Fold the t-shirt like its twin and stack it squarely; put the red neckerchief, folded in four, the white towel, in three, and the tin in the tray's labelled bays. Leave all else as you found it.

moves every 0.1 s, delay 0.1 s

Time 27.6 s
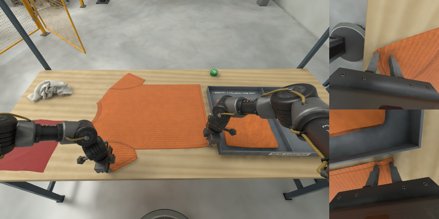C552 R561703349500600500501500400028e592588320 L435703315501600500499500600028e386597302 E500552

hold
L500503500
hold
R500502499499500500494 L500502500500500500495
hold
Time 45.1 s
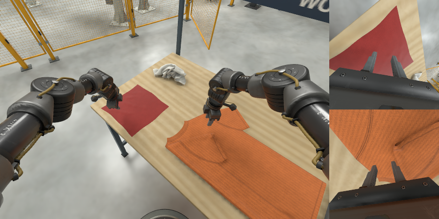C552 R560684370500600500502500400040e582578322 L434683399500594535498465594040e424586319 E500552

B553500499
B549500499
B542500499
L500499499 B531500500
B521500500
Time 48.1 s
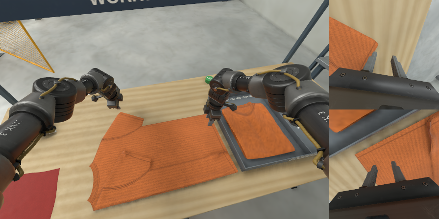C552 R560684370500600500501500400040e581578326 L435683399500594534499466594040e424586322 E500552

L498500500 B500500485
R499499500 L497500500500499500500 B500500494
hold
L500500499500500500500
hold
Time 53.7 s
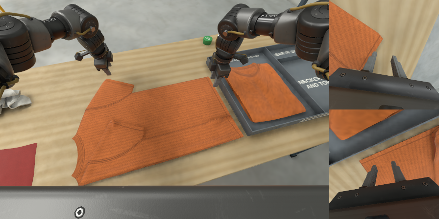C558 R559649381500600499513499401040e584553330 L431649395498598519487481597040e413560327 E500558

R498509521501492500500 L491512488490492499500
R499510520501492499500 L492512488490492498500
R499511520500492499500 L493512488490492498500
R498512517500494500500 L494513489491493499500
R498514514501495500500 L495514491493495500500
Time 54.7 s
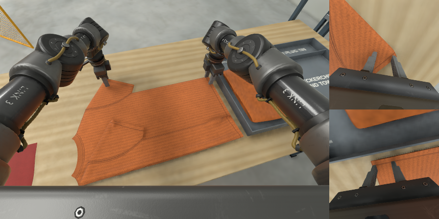C558 R558661392500600500527500404040e558573328 L427661389500600500472500596040e434573328 E500558

hold
hold
hold
R500500500
R500502500 L500502500
R499503499 L500503500
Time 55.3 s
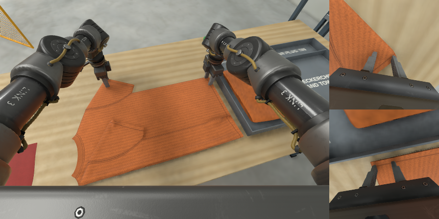C558 R558662392500600500527500404040e558573328 L427662389500600500472500596040e434573328 E500558

R499503499 L500504500
L500502500
hold
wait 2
R500501500500500500493 L500501500500500500492
R500502499 L500502500
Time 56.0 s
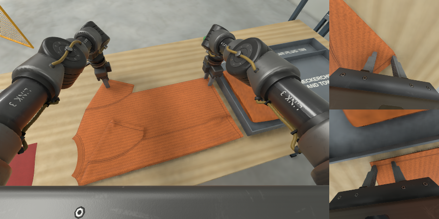C558 R558663392500600500527500404040e558574328 L427663389500600500472500596040e434574328 E500558

R500503499
L500503500
L500503500
R500502500
R500502500500500500496 L500503500500501500496
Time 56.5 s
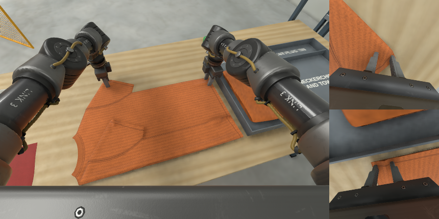C558 R558663392500600500527500404033e558574328 L427663389500600500472500596032e435574328 E500558

hold
hold
hold
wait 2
R500502500500500500492e506495502 L500504500500500500492
R500503500e507494502
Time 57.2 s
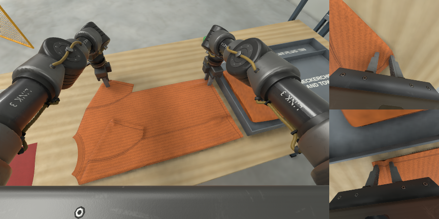C558 R558663392500600500527500404029e559573329 L427663389500600501472500596029e434574328 E500558

hold
hold
R499503501500499500503 L500503500499500500503
hold
R499503501500500500497 L500504500500500500493
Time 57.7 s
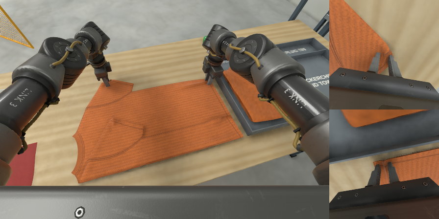C558 R558663392500600500528500404024e559572329 L427663389500600500472500596024e435574328 E500558

hold
hold
hold
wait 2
R500503500500500500493 L499503500499500500496
hold
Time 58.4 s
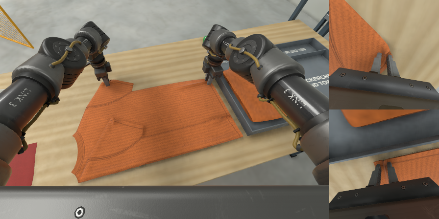C558 R558663392500600500527500404012e559572329 L427663389500600500472500596017e434574328 E500558

L500504500
hold
R500503501500500500497 L500503499500500500495
hold
R499503501
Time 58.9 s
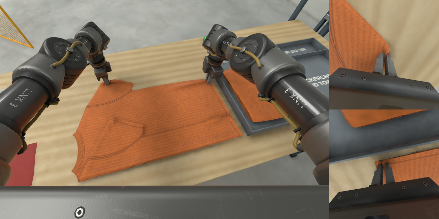C558 R558663392500600500527500404008e560572329 L427663389500600500472500596007e434574328 E500558

hold
R499503500500499500497 L500504500500500501497
hold
L500504500499500500504
hold
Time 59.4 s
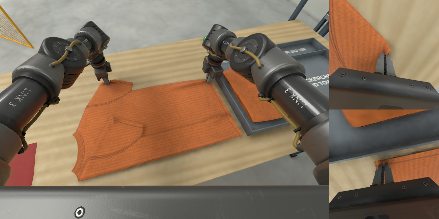C558 R558663392500600501528500404005e560572329 L427663389500600501472499596003e434574328 E500558

L500503500500500500495
R499503501500500501490
hold
hold
hold
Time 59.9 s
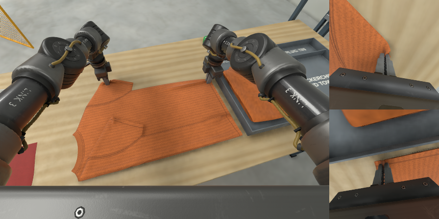C558 R558663392500600501528501404004e560572329 L427663389500600501472499596003e434574328 E500558

hold
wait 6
R500501500499500500500 L500499499
R500499500e493506499 L500495497
R500496500 L501488495499500500500e483484503
R500493498499500499500 L502481492e468475503
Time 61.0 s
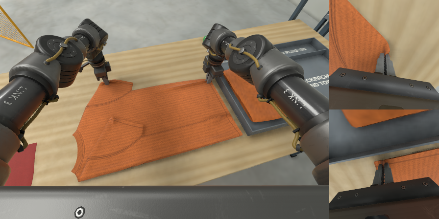C558 R558662392500600500528500404004e559572328 L427660388500600500472500596003e431571328 E500558

R501489497 L503473489
R501489496 L504470486
R502489496 L504470485500501499500
R502489496 L505472484e469472496
R502489495 L506474481499500500500e475471495
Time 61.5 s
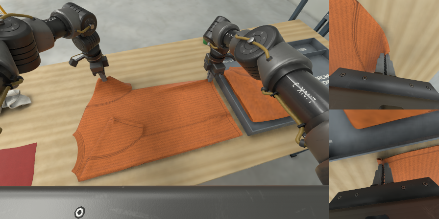C558 R559657390500600499528499404004e563566330 L429646381500600501473500596003e411557327 E500558

R502489494 L506476478e479469494
R502490494 L506478476e479473493
R501490494 L506479475e481477492
R501492493 L506482475e483480492
R502493493 L507483474e485481492
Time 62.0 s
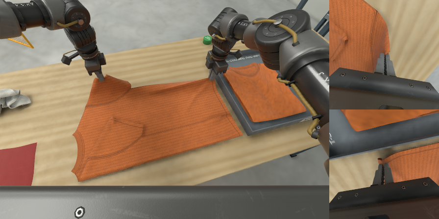C558 R560651387501600499528499404004e571559331 L433634368500600500472500596003e400543323 E500558

R503494493 L508485472e486484492
R502494493 L509486471e487486492
R502494493 L508488471e490486493
R501495493 L508491470e491485493
R502497492 L508494469e492490494
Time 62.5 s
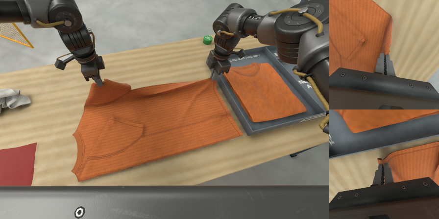C558 R560649384501600499528499404004e579554331 L437628354500600500472500596003e393535319 E500558

R502498492 L509495469e493494495
R503498492e513500498 L509497469
R502499492 L509499469
R502500492 L509502469
R502501493 L509504469
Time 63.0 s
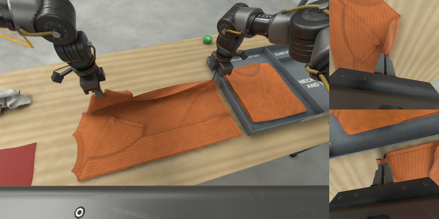C558 R561648380500600499528499404004e585553330 L441626338500600500472500596003e390534317 E500558

R503502493 L508507469
R502503492 L508508470
R502504492 L508511471
R502505493 L508513472e507508505
R502505494 L507515473e506509505
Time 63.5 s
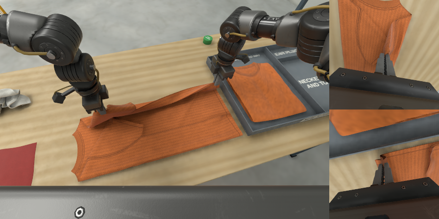C558 R563650376501600499528499404004e589554329 L446632323500600500472500596003e391537318 E500558

R502506494 L507518474e507514506
R502508493 L507520475e510516507
R502508494 L507521477e510519507
R501509494 L506523478e512523507
R501509495 L505525480e511524507
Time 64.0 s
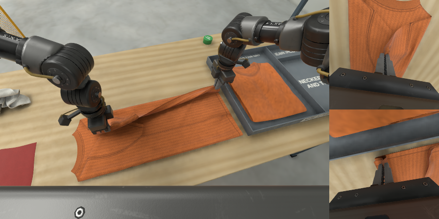C558 R563654373500600499528499404004e592556328 L449643309500600500472500596003e396547321 E500558

R501509496 L505526483
R501512496 L504528485
R501510497 L503525488
R501508498 L502522491
R501506499 L502517494
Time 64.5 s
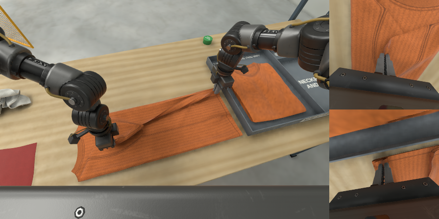C558 R564659371500600499528499404004e593559327 L451657303500600499472501596003e400560323 E500558

R500505499 L501512496
L500506498
hold
hold
hold
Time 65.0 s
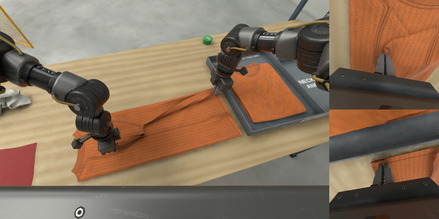C558 R564660371500600499528499404004e593560327 L451659302500600500472500596003e401563323 E500558

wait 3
R501500498
R501500497
R501500496
R502500495501500500510 L501500500500500500510
R502500494501500500505 L501500499500500500506
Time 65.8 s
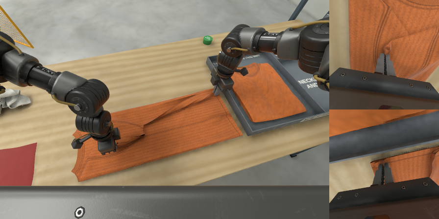C558 R565660370500600500528500404010e595560327 L451659302500600500472500596006e401563323 E500558

R502500493500500500509 L500500498500500500515
R501500495 L500500498
R501500497500500500515 L500500498500500500520
R501500498
L501500499
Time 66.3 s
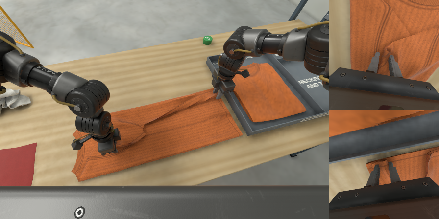C558 R565660368500600500528500404025e597560326 L451659301500600500472500596028e401563323 E500558

hold
hold
hold
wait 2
R500500497 L501500498499500499500
R501500495 L503500495497500499500
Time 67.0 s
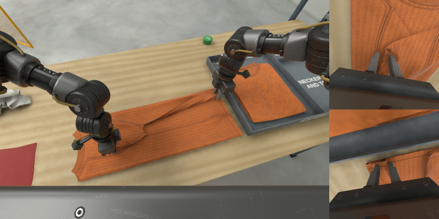C558 R565660367500600500528500404025e598559326 L452659301500600499472501596028e401563323 E500558

R502501492 L504500492495500498500
R503501489500500501500 L506499489493500498500
R505501485 L506499485492499498500
R506500482 L506499481491500497500
R506500481 L506499479490500497500
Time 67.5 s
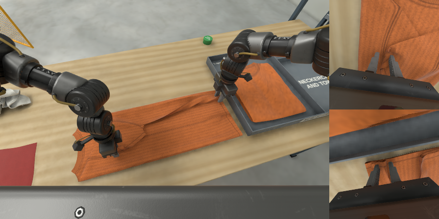C558 R567661361500600500528500404026e604559323 L455659295504599487472514595028e399565322 E500558

R505500480 L506498478489500497500
R506500480 L506498479489500497500
R506499481 L506497480490500497500e497501499
R505495484 L505494483492500498500e498499500
R503490489e507490497 L504490488494500498500e498496500
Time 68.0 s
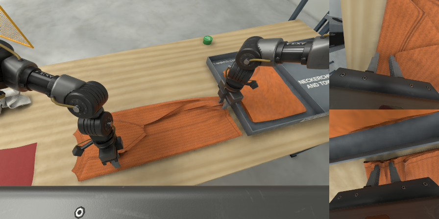C558 R570660351500600500528500404025e612559320 L458657284509595470474532591028e398566321 E500558

R501485494 L502485493495500498500
R501481497 L500483497496500499500
R500480498 L500482498497500499500
R501480498 L501481498
R501483498 L500483499498500500500
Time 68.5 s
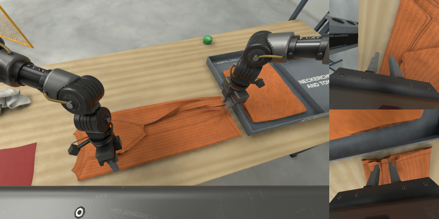C558 R571650349500600500528500404025e615552318 L458648282511593464474538589028e396560321 E500558

R500485499 L500486499498500500500
R500488499 L500489499498500500500
R500491500 L500493499
L500496500499500500500
hold
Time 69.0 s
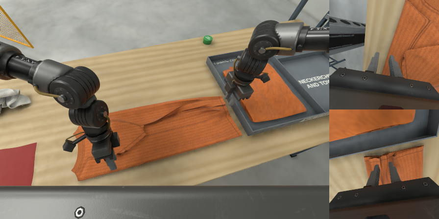C558 R571645349499600500528500404025e616548318 L458643282511592461474540588028e395557321 E500558

hold
hold
R499501501
R498503503500500500495
R497506505
R497508507500500500494
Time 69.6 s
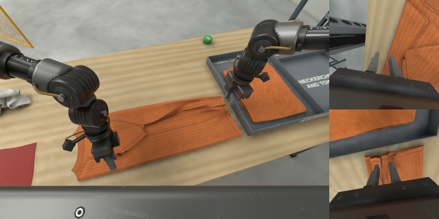C558 R570646350499600500528500404020e614549319 L458643282511591461474540588028e395557321 E500558

R496509510
R495510511500500499495
R494511511
R494511511500500500497
R495510511
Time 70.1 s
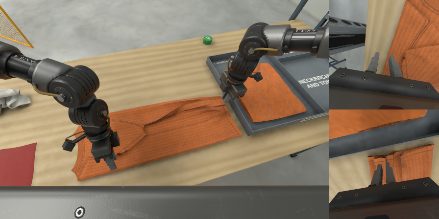C558 R568651355500600499528499404005e609553322 L458643282511591461474540588028e395557321 E500558

R496511511
R496513509
R497513506
R498513503
R500512502 L500500500
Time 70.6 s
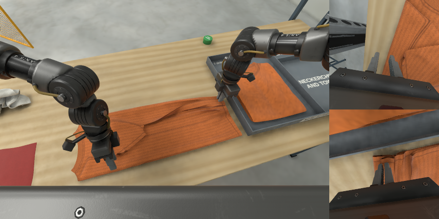C558 R566657359500600499528499404005e604558323 L458643282511591461474540588028e395557321 E500558

R500509502501500500497
R500506501
R499503500
R500501500500500499507
hold
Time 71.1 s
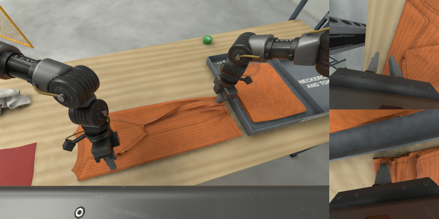C558 R566661360500600500528500404000e603560324 L458643282511591461474540588028e395557321 E500558

hold
hold
hold
hold
R499500502
R499501504
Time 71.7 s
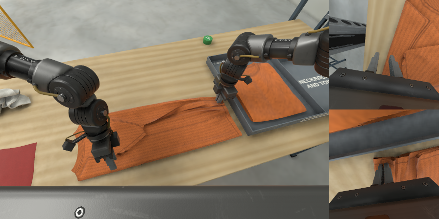C558 R566661360501600500528500404004e602560324 L458643282511591461474540588028e395557321 E500558

R498501506
R498500507500500501500
R497500509
R497500511
R496501511e488497504
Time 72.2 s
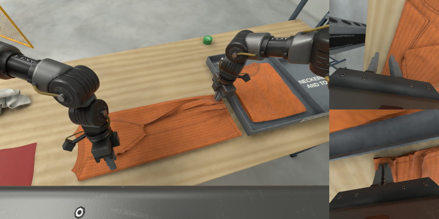C558 R564661364500600500528500404004e599560325 L458643282511591461474540588028e395557321 E500558

R497500511e488498505
R497500512
R497501512
R497501511
R497500509
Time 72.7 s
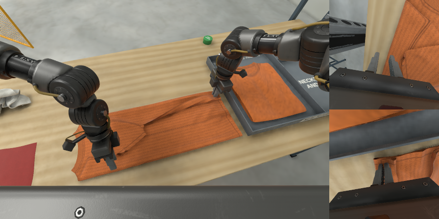C558 R563661370500600500528500404004e593560327 L458643282511591461474540588028e395557321 E500558

R498500506
R499500505
hold
R500501501
hold
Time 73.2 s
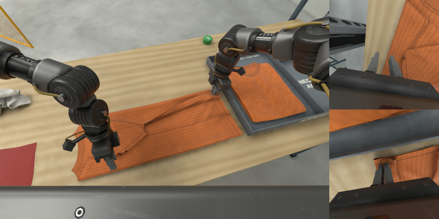C558 R562661372500600500528500404004e591561328 L458643282511591461474540588028e395557321 E500558

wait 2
R500497500
R500494500
R499491500
R497488499
R494484498
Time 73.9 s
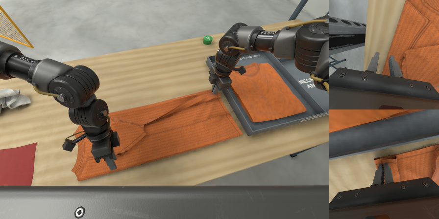C558 R562658372500600500528500404004e592558328 L458643282511591461474540588028e395557321 E500558

R492483498
R492484498
R493487498
R494490498
R496493498
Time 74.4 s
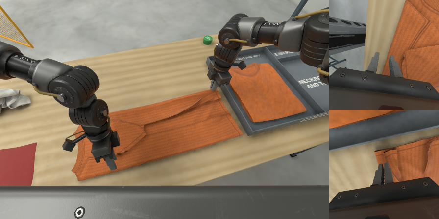C558 R558651371500600500528500404004e592554328 L458643282511591461474540588028e395557321 E500558

R498496499
hold
hold
hold
R495500498
R490501496
